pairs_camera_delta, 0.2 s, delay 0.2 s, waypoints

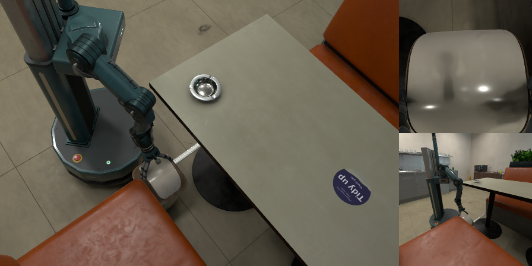R -186 162 1599, 25 75 61, -78 53 -33, 106, tips 0 -73 116, 10 74 116, -10 76 114. Camera 1847, 8 -46 -88

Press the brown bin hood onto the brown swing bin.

position x=+0 y=+1 z=+4 rotation rx=+0.1 ry=+0.2 rz=+0.0 thumb thumb_x=+0 thumb_y=+31 thumb_z=+10 index index_x=+0 index_y=-24 index_z=+9 middle middle_x=+0 middle_y=-22 middle_z=+9
